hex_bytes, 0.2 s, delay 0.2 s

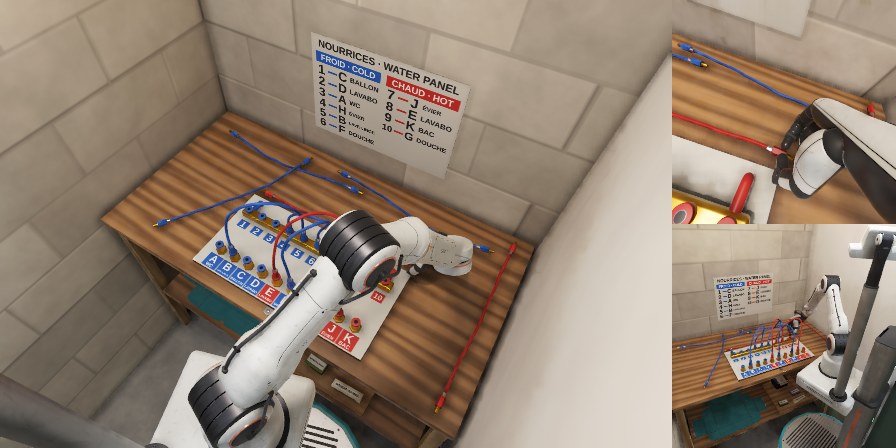R 232 1112 667, -38 93 3, 57 21 79, 1, tips 24 49 156, 26 80 157, 9 64 89, -14 60 80, -31 59 73. Base. Camera 1124, 0 80 59, 100 0 0

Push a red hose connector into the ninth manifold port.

6757CC7767A28268E2FFA800800800800800800800800800800800800800800800800800800
